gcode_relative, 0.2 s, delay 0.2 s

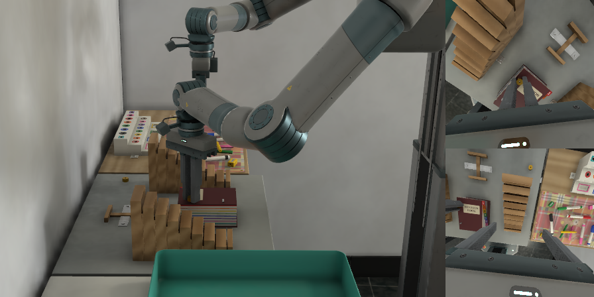R 516 -216 213, 0 0 -100, -1 -100 0, 128. L 536 49 80, 0 0 -100, 75 -66 0, 17. Base. Camera 477 1567 760, -1 -94 -34, -100 1 1

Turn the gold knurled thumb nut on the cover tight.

T2 G91 G1 X0.0 Y0.0 Z0.0 A0.0 B0.1 C-24.7 S11.9
